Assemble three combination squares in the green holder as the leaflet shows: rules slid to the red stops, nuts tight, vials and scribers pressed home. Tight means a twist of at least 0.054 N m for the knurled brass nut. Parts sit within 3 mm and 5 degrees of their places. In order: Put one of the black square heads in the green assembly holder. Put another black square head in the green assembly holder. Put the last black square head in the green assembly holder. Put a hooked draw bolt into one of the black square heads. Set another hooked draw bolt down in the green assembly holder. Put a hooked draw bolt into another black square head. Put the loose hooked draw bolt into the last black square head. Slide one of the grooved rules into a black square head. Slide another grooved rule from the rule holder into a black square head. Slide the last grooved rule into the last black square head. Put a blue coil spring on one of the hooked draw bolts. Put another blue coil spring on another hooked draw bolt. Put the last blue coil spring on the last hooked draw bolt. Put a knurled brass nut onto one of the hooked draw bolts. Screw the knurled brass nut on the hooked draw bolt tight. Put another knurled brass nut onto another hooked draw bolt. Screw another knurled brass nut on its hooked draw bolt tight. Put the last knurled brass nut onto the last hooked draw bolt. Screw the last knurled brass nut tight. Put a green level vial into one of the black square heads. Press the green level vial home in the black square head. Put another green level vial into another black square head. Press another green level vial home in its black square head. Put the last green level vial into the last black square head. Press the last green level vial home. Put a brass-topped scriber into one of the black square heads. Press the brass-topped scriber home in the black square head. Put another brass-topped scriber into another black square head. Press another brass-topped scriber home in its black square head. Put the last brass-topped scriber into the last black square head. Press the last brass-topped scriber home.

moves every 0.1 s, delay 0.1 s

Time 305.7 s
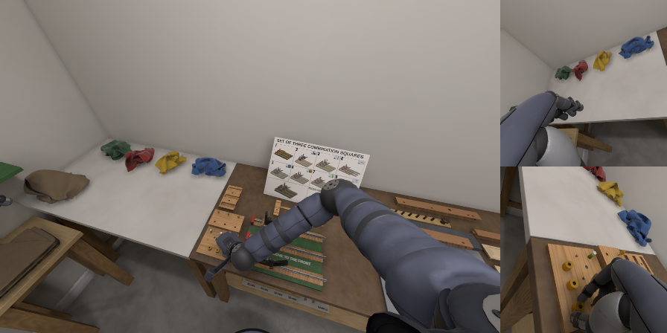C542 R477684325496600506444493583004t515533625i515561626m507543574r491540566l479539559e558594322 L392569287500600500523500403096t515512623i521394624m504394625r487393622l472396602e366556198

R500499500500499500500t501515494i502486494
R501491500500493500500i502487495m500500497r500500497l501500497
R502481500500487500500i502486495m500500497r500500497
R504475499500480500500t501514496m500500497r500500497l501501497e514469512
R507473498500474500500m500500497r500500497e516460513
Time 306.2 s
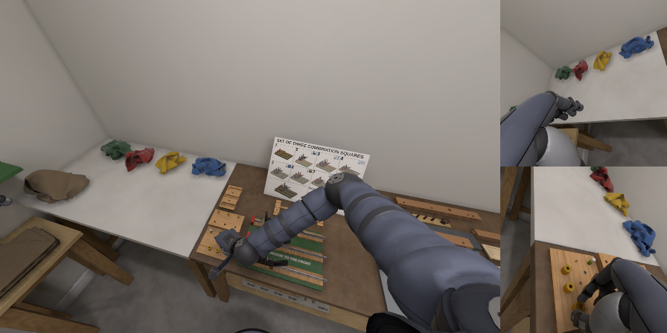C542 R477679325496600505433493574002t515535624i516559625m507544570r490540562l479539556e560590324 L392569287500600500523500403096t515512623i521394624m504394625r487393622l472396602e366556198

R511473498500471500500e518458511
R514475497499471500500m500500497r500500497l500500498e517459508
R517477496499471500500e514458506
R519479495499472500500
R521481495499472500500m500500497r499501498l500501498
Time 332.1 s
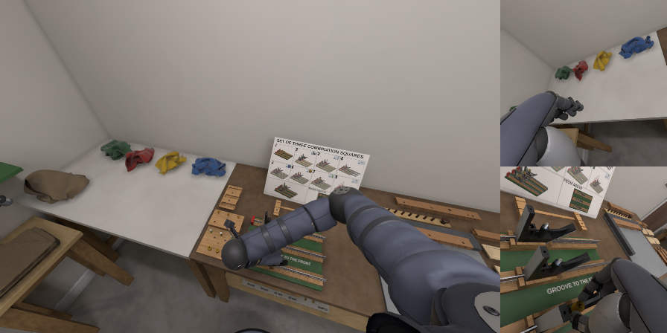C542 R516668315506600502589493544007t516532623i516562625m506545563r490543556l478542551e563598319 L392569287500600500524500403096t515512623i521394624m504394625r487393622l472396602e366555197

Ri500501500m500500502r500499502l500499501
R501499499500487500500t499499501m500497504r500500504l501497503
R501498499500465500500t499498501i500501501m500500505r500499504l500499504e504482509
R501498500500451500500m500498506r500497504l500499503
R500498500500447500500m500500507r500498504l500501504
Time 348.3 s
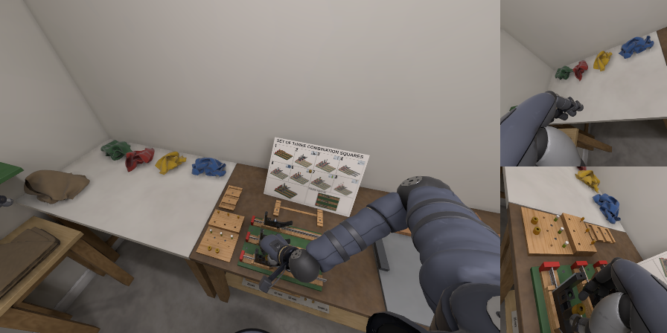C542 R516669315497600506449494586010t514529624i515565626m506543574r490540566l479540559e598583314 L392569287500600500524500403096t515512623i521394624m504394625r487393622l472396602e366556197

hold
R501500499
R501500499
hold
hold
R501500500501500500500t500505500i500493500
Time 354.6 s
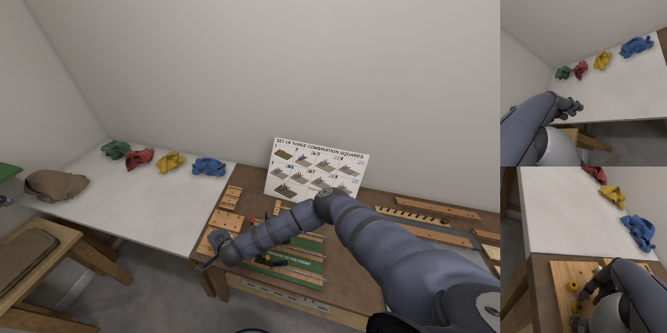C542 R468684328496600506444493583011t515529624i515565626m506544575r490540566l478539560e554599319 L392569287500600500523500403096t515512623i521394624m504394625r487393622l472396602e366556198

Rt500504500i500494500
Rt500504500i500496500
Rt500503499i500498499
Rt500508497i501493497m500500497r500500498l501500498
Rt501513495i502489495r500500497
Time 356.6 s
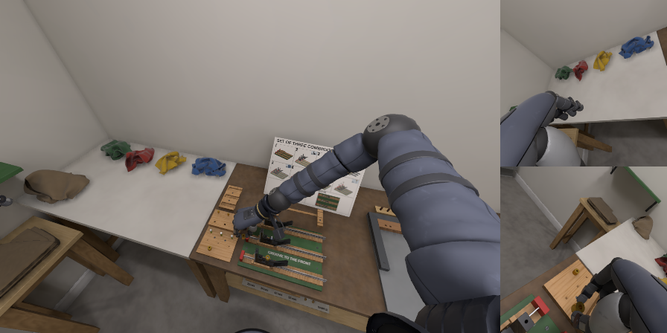C542 R496660331492600499401492487003t515533624i516558625m506545563r490542557l478541552e572552329 L392569287500600500524500403096t515512623i521394624m504394625r487393622l472396602e366556198

R532490504499471499500e511496497
R533492505499471499500e515504496
R533497505500471499500e516512496
R533502505500471499500e513518497
R527511504500473499500e506525499 Le500499500
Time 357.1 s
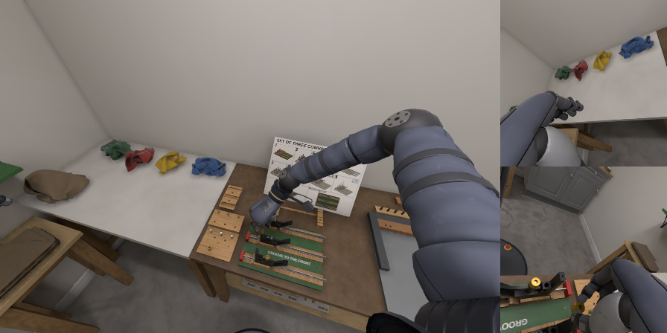C542 R514655333494600496422493438003t515533624i516558625m506545563r490542556l478541551e579551327 L392569287500600500523500403096t515512623i521394624m504394625r487393622l472396602e366556198

R517522503500477500500e496531501
R508523501499484500500e492527501
R502512500e496514500
R500503500500498499500e499505500
hold
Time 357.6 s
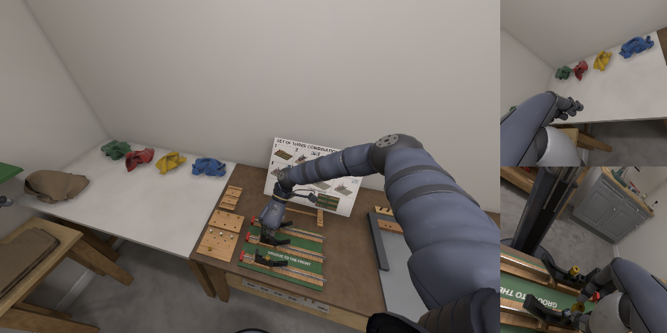C542 R522663334497600493448492415003t515533624i516558625m506545563r490542556l478541551e580564327 L392569287500600500524500403096t515512623i521394624m504394625r487393622l472396602e366556197

hold
R499504499501500500500t503512497r499501499
R498508499
R498510500e499512499
R499509501e501513498
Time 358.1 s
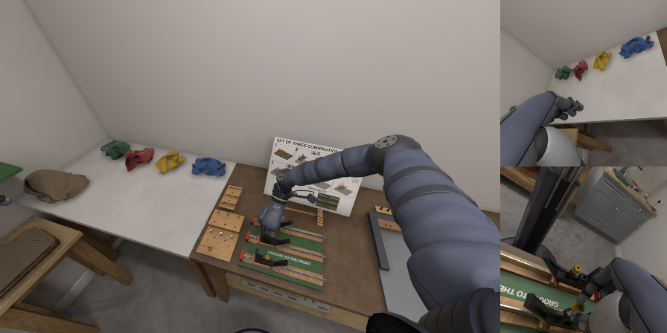C542 R522664334497600494449493414003t516533624i516558625m506545563r490543556l478541551e579565327 L392568287500600500523500403096t515512623i521394624m504394625r487393622l472396602e366555198

R501507500e502509498
R501503499e503506498
R500501500
hold
hold
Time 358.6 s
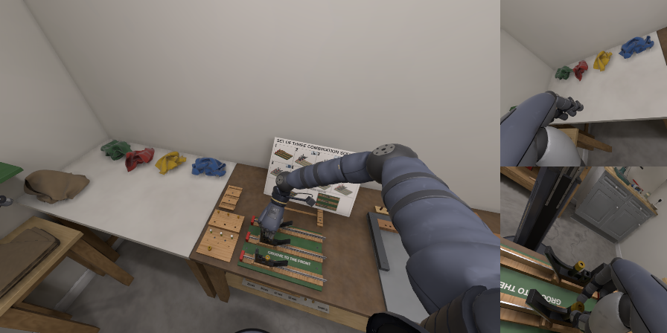C542 R522668334497600494449494414003t516533624i516558625m506545563r490543556l478541551e580570326 L392569287500600500524500403096t515512623i521394624m504394625r487393622l472396602e366556197

hold
R500500499500521500500
R501501499500542500500
R502500499501549500500t500513496
R501500499501549500500
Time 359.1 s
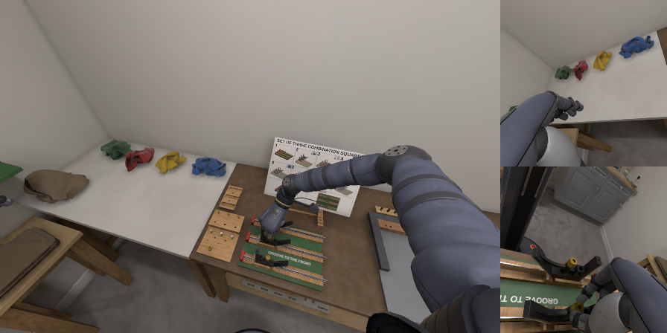C542 R522668334496600495425494434004t516533624i516558625m506545563r490543556l478541551e588569323 L392569287500600500523500403096t515512623i521394624m504394625r487393622l472396602e367556197

R500500500500549500500
R499500500500549501500
R498500500501549501500
R498499500501550501500e489483508
R498499500501550500500e493501504
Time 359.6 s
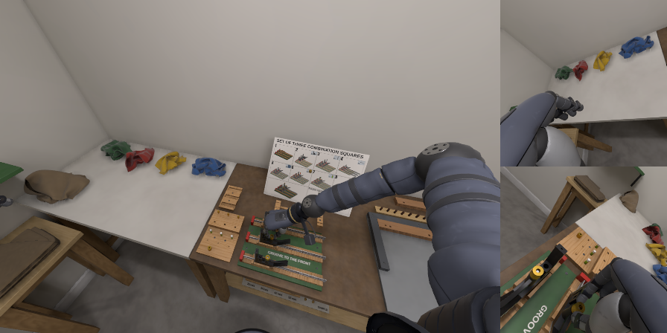C542 R522668334494600501402494520003t514533624i516558625m506545563r490543556l478541551e598562318 L392569287500600500524500403096t515512623i521394624m504394625r487393622l472396602e366556198

R499500500501549500500t504513496e506524494
R500501500500548499500e512543486
R500501500500549499500e504548488
R501501500500549499500
R499500500500549500500
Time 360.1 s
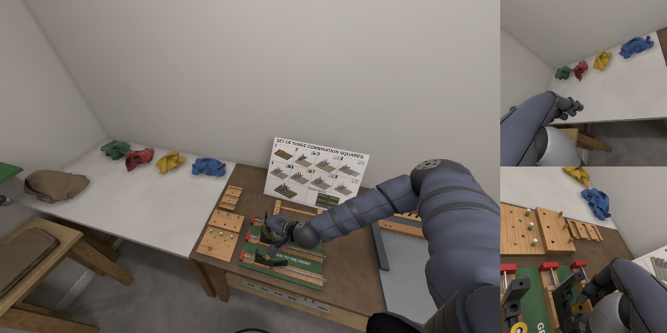C542 R522668335497600506458493590003t514533624i516558625m506545563r490543556l478541551e599575315 L392569287500600500523500403096t515512623i521394624m504394625r487393622l472396602e366556198

R498500500501549499500e465533507
R498501500501550499500e460530508
R498501500500550500500e460526506
R498500500500549500500
R498500501500549499500e467525498
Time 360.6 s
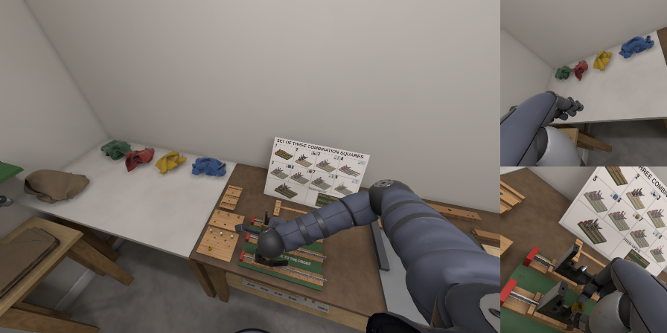C542 R523668334502600506547493588003t515533624i516558625m506545563r490543556l478541551e583591318 L392569287500600500524500403096t515512623i521394624m504394625r487393622l472396602e366556198

R498500501500546499500
R498500500500529500500
R499500499500510500500
hold
hold
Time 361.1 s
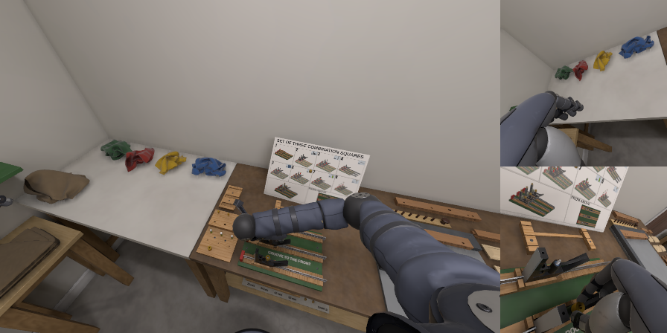C542 R522668334506600504590493544003t515533624i516558625m506545563r490543556l478541551e573600316 L392569287500600500524500403096t515512623i521394624m504394625r487393622l472396602e366555197

Rt502509498i501491497
Rt501503499i501497499
Rt500499500i500501500
Rt500498500i500502500
Rt500497500i499503500
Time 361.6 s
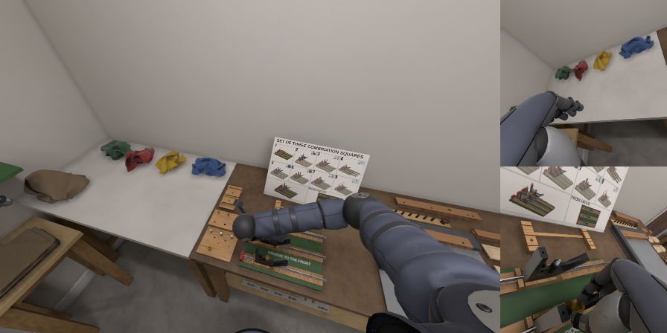C542 R522668334506600504590493544005t515533624i516559625m506545563r490543556l478541551e572600316 L392569287500600500523500403096t515512623i521394624m504394625r487393622l472396602e366555197

Rt500497500
Rt500498500
Ri500502500m500498503r500499504l500499501
R500500500500499500500m500499504l501498505
R500500501500489500500i499502500m500499507r500498507l500499504
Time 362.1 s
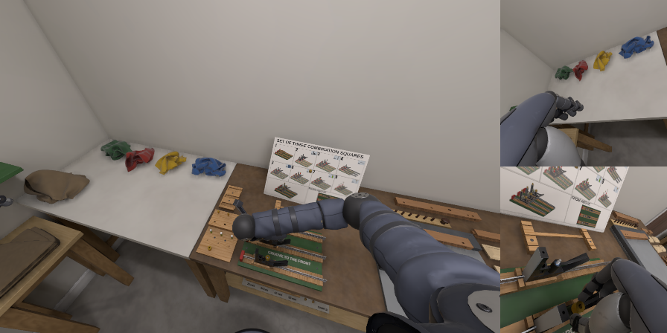C542 R522668334506600504590493544009t515529624i516562625m506545563r490542556l478541551e572600316 L392569287500600500524500403096t515512623i521394624m504394625r487393622l472396602e366555198

R501499501500479500500m500500504r500499504l501499503
R501498500500474499500l500500502e513484506
R501498499500471499500m500500502r500500502
R501498500499462500500l500500502
R500498500499452500500m500500502r500500502e532472502
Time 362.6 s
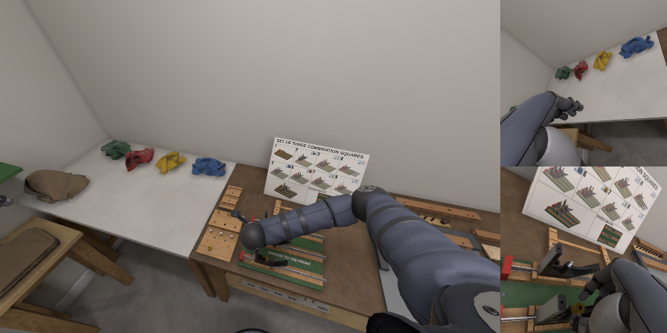C542 R522668334505600506567492574010t515529624i515565625m507544569r490541563l478540556e577595318 L392569287500600500523500403096t515512623i521394624m504394625r487393622l472396602e366556197

R500498500500448500500m500500502r500500502l501500502
R501498500500447501500m500500502e538465495
R501498499499446501500m500500502
R500497499499446500500m500500502r500500501l500500501e539473484
R500498500500446500500e536480481
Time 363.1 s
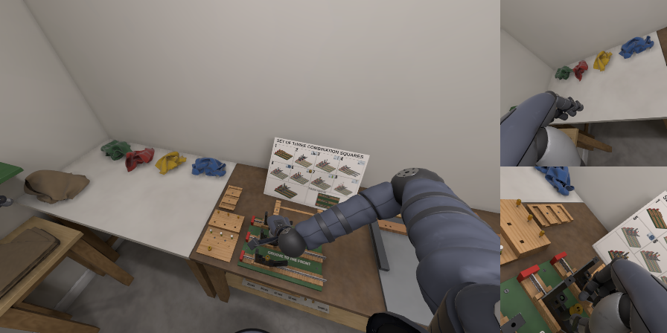C542 R522667335499600507478493597010t515529624i515565625m507543572r490541565l479539559e596578316 L392569287500600500524500403096t515512623i521394624m504394625r487393622l472396602e366556197

R500498501500446501500
R500499501499447501500e500465507
R499499502499447501500
R499500503499447501500
R499500502499447501500e464481523 Le500500500
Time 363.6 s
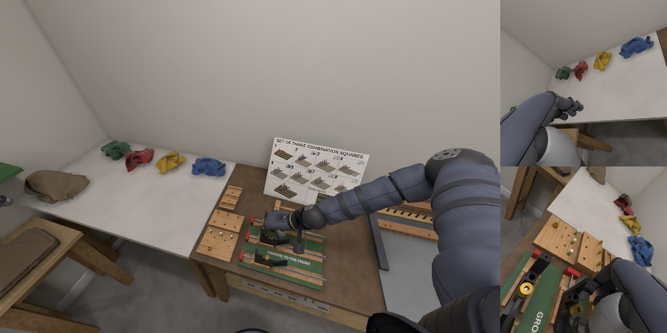C542 R521666334494600503406494533010t515529624i515564625m507543574r490541566l478539559e601563316 L392569287500600500524500403096t515512623i521394624m504394625r487393622l472396602e366556198

R499500502499446500500e468499517 Le500500499
R501502501499446499500e474516512
R501502501500447499500e476526509
R500503501500447499500e472529508
R499503501499447499500
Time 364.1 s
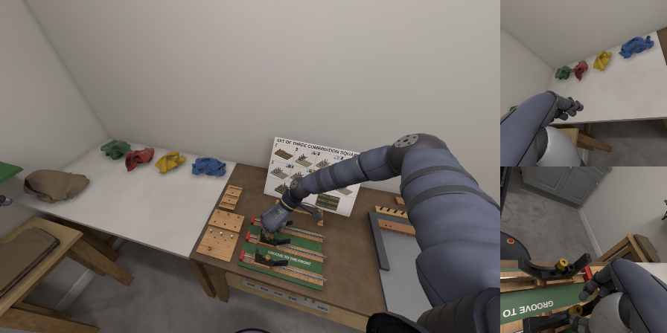C542 R522667334494600497422494437010t515529624i515564625m507543574r490541566l478539559e586564324 L392569287500600500523500403096t515512623i521394624m504394625r487393622l472396602e366555198

R499502500499447499500e456519511
R497501501500446500500
R498502500500450500500
R498500500500469499500
hold
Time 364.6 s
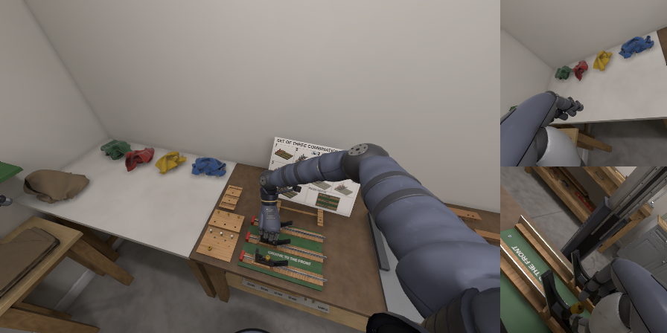C542 R522668334501600494510494401010t515529624i515564625m507543574r490541566l478539559e566571329 L392569287500600500524500403096t515512623i521394624m504394625r487393622l472396602e366555197

R500500500500499500500
hold
hold
hold
hold
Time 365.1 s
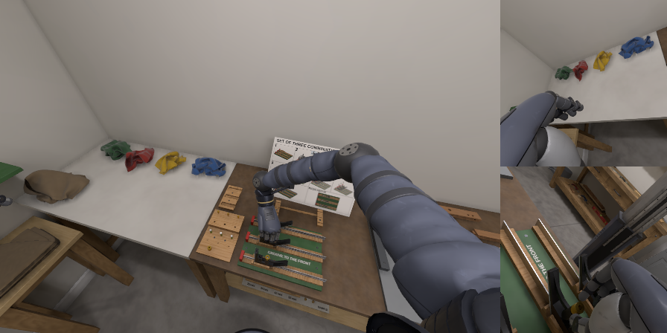C542 R522668334502600494519493402010t515529624i515564625m507543574r490541566l478539559e562571329 L392569287500600500523500403096t515512623i521394624m504394625r487393622l472396602e366555197

R499500499
R499500499
hold
hold
hold
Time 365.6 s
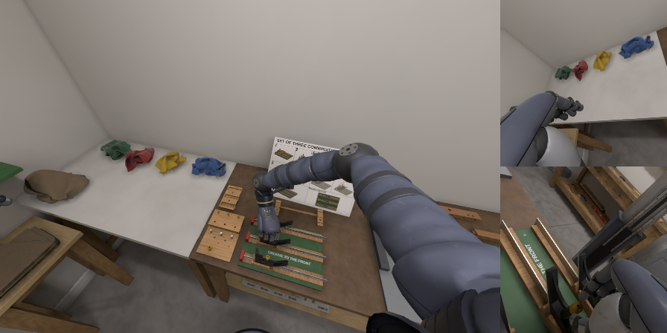C542 R522668334502600494519493402010t515529624i515564625m507543574r490541566l478539559e562571329 L392569287500600500524500403096t515512623i521394624m504394625r487393622l472396602e366555197

Rt500504500i500496500
Ri500495500
Rt500504500i501495500
Rt500504500i501495500
Rt500499500i500498500
Rt501504499i501495498r500500499
